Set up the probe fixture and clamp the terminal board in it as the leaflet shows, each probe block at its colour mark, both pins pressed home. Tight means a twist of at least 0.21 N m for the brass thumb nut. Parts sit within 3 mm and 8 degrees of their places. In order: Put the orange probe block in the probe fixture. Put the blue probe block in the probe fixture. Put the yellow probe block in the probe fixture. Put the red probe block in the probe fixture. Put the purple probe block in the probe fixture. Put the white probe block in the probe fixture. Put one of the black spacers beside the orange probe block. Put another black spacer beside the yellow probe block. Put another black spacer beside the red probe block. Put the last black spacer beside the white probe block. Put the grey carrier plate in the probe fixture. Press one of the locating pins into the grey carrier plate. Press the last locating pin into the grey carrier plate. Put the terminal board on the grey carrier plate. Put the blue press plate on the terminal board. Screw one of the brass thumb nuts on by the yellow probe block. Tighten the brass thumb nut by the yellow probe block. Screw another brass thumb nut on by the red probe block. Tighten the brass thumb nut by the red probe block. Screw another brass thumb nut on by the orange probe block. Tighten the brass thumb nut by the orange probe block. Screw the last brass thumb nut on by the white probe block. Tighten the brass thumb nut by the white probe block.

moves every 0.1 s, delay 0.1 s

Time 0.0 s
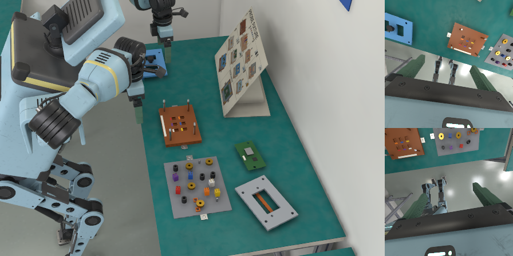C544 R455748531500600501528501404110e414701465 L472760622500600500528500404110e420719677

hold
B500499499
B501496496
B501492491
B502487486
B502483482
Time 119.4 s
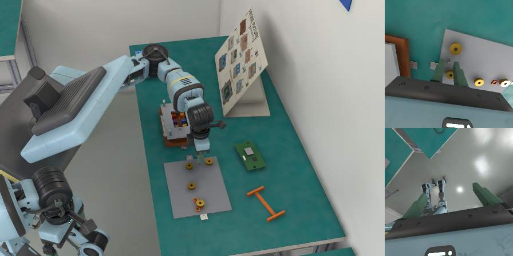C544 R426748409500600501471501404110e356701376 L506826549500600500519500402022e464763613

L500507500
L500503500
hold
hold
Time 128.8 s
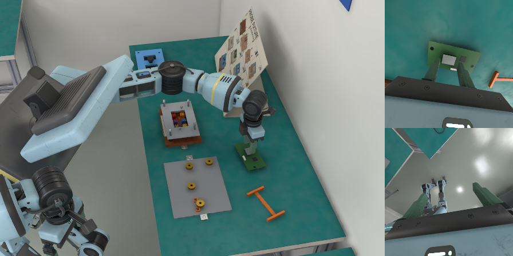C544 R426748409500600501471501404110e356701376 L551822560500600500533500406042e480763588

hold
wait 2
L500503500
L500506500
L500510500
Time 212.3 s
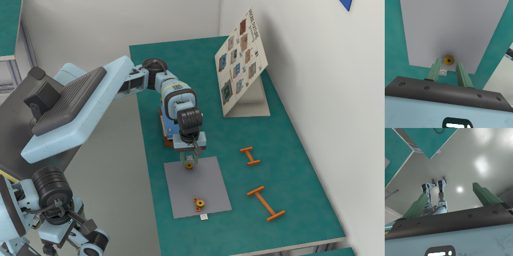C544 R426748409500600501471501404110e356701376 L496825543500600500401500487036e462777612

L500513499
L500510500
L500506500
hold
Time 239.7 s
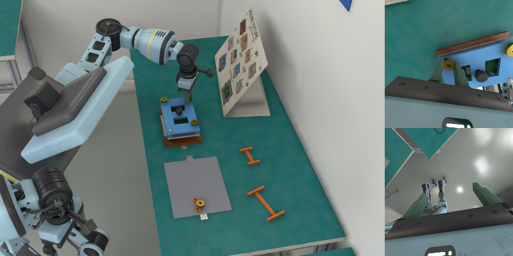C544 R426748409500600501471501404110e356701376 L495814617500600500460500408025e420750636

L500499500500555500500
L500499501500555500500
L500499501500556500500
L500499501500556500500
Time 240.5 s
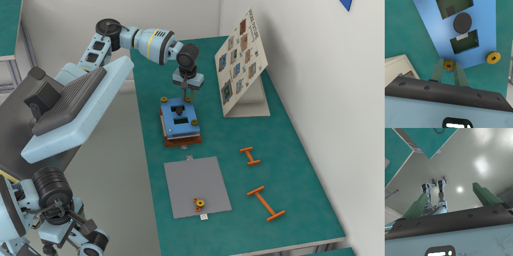C544 R426748409500600501471501404110e356701376 L494814617500600500412500548025e420751637

L500499501500552500500
L500499501500533500500
hold
L500499500
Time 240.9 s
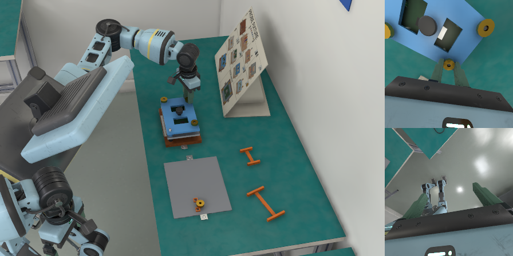C544 R426748409500600501471501404110e356701376 L494814618500600500452500588025e420751637

L500499500501502500500
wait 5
L500498500
hold
hold
L500498500500501500511
hold
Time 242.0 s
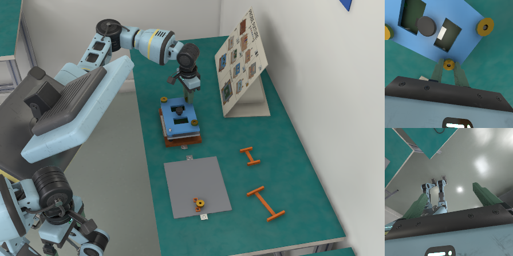C544 R426748409500600501471501404110e356701376 L495814618500600500453500588025e420751637

L499499500
hold
L500498500
L500492500
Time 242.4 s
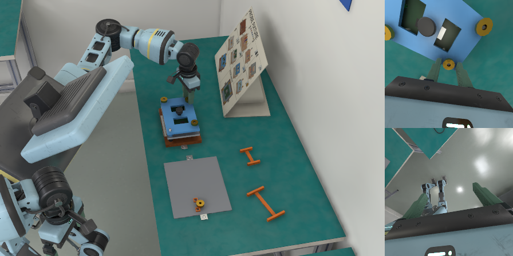C544 R426748409500600501471501404110e356701376 L494813618500600500454500589036e420751637

L500487496500499500500
L501484489500496500500
L502486476500493500500
L503490463500490500500
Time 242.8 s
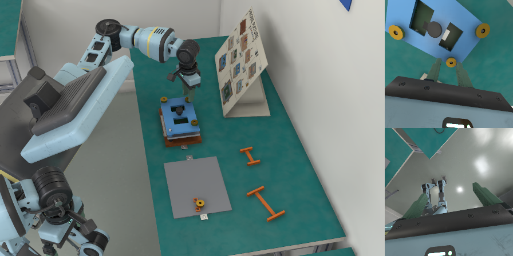C544 R426748409500600501471501404110e356701376 L495808614500600500450500587036e420751637

L504494454500487500500
L505498450500485500500
L505501448500485500500
L504503447500485501500
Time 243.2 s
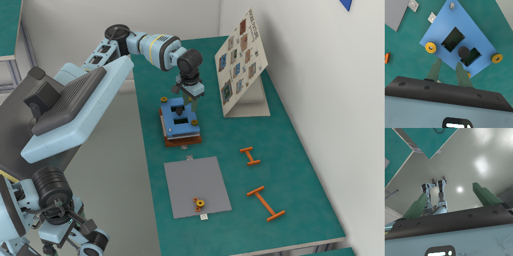C544 R426748409500600501471501404110e356701376 L497806594500600500434500575036e429755635

L504504447500485500500
L505503446500485500500e538518480
L505503446500485500500e539515476
L505503447500485500500
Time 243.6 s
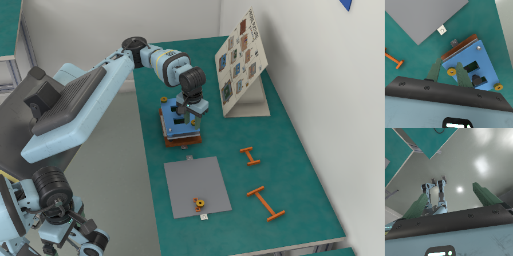C544 R426748409500600500471501404110e356701376 L499807571500600501419499559036e445764628

L504504447500485500500
L504504447499485500500
L505504447499485500500
L505504447500485500500
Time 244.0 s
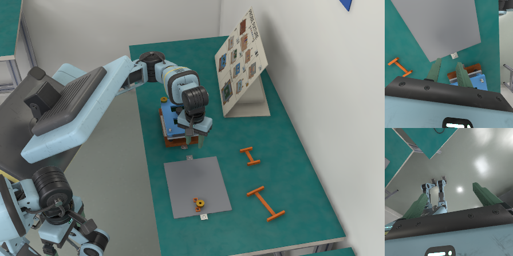C544 R426748409500600500471501404110e356701376 L501808548500600500408500539036e461770614

L504505447500485500500e530504459
L504505447500485500500e527497460
L505506448500485500500e524500457
L505509448499486500500e520506456
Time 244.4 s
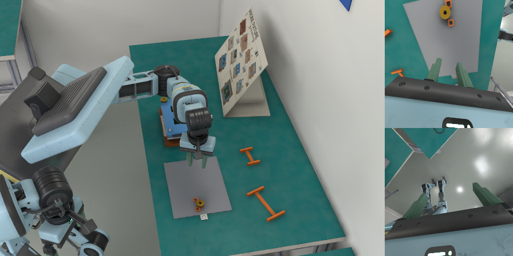C544 R426748409500600500471501404110e356701376 L503811525499600501402499518036e475773597

L504512452499487499500
L503516459500489499500
L503519468500491500500
L502522479499494500500
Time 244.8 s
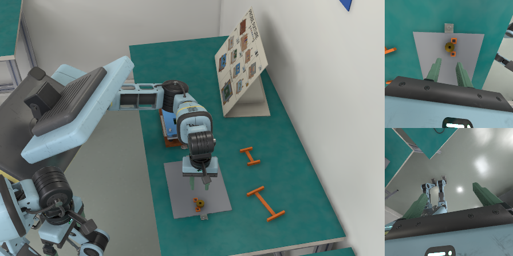C544 R426748409500600500471501404110e356701376 L505816505500600501400500499036e482776578

L501520489499497500500
L500514496
L500508499
L500503500500500499500
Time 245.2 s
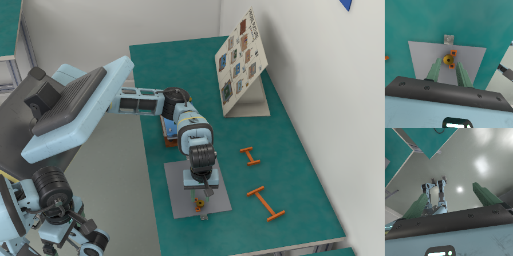C544 R426748409500600501471501404110e356701376 L506824501499600501400499495036e482780573

hold
L500500500
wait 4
L500501500
hold
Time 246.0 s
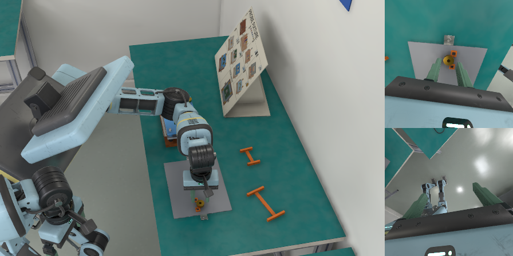C544 R426748409500600501471501404110e356701376 L506824501500600501400500495036e482781573

hold
hold
L501506500
L501511500
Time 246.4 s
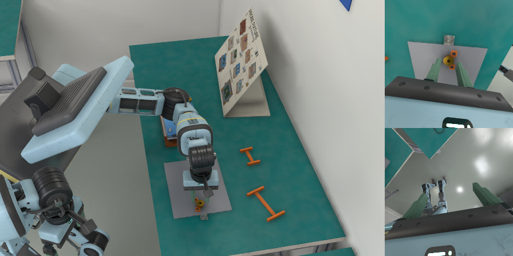C544 R426748409500600501471501404110e356701376 L506825501500600501400500495036e482781573

L500513500
L500511500
L500506500
hold
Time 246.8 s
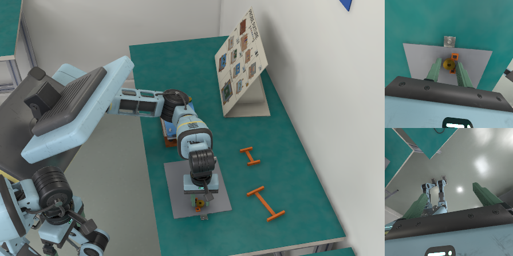C544 R426748409500600501471501404110e356701376 L506830501500600501400500495036e482783573

hold
L500500500500500500464
hold
hold
hold
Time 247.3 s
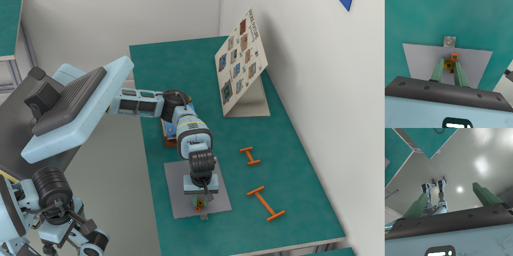C544 R426748409500600501471501404110e356701376 L506830501500600501400500495025e481783573

L500497500
L499491501
L498483505500497500500
L496475513500494500500
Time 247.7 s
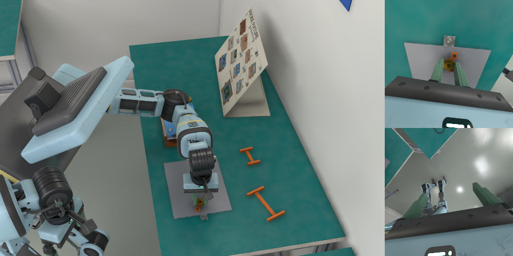C544 R426748409500600501471501404110e356701376 L506827501500600501400500495025e482782573

L492473522500490500500
L488477532500485500500e493488531
L487483538500482500500
L486487539500481501500
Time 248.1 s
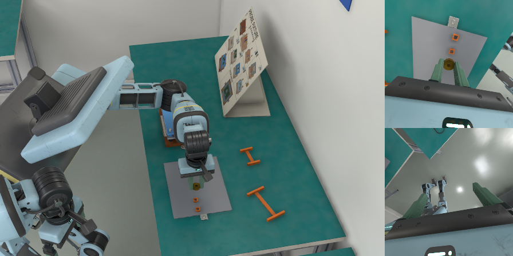C544 R426748409500600501471501404110e356701376 L502817512501600500403501477025e480778582

L485490539500481501500
L486490539500481501500
L486490539500481501500
L486490539501482500500
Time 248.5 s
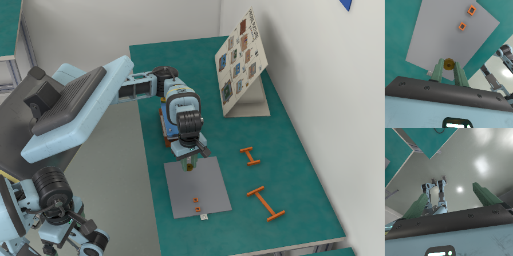C544 R426748409500600501471501404110e356701376 L495812529500600500413500450025e473775598

L486490539501482500500
L486490539500481501500
L486490539500481501500
L486490539500482500500
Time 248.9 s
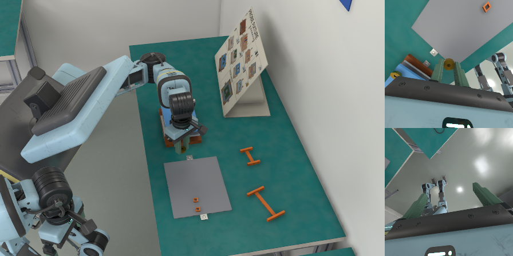C544 R426748409500600501471501404110e356701376 L489808546500600500431500428025e462771614

L486491538500482500500
L486492538500481500500
L487495538500482500500
L487499537500483501500
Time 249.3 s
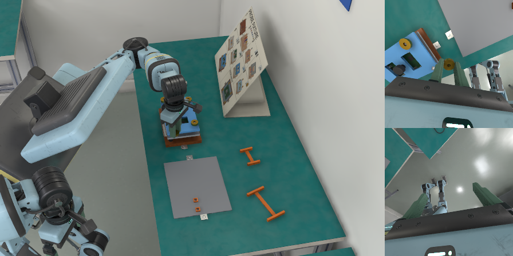C544 R426748409500600501471501404110e356701375 L483804563501600500453500411025e446764627

L488504532500485501500
L491510524501488500500
L495513514501493500500
L498512506500497500500
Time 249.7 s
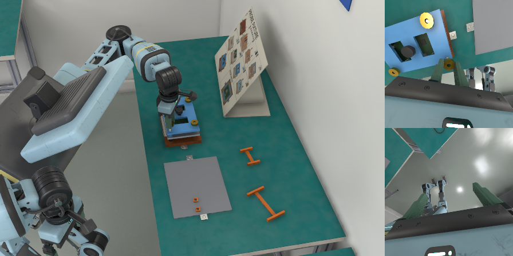C544 R426748409500600501471501404110e356701376 L478807575500600501472501404025e430756634

L500508501
L500503500
hold
hold
hold
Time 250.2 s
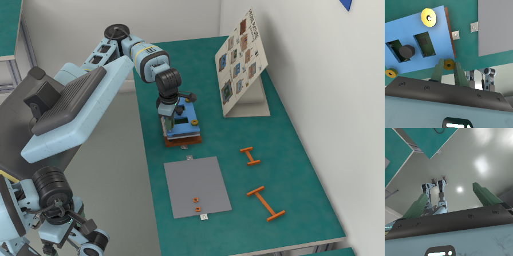C544 R426748409500600501471501404110e356701376 L478810576500600500474500404025e428755635

hold
L500501500
L500503500
L500505500
L500506500
L500506500
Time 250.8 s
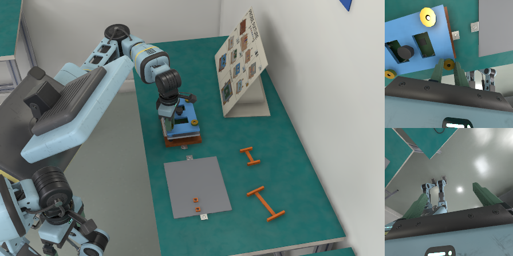C544 R426748409500600501471501404110e356701376 L478811576500600500474500404025e428755635

L500506500500504500500
L500504500500522500500
L500501500500542500500
L500501500500551500500
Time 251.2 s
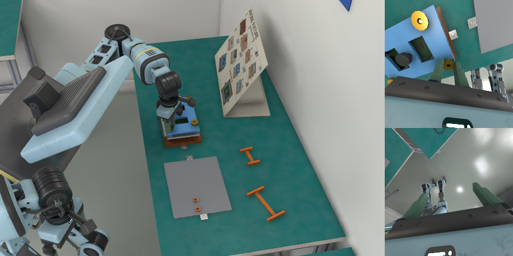C544 R426748409500600501471501404110e356701376 L478813576500600500453500412025e428755635

L500501500500553500500
L500501500500553500500e500502501
L500501500500553500500
L500501500500553500500
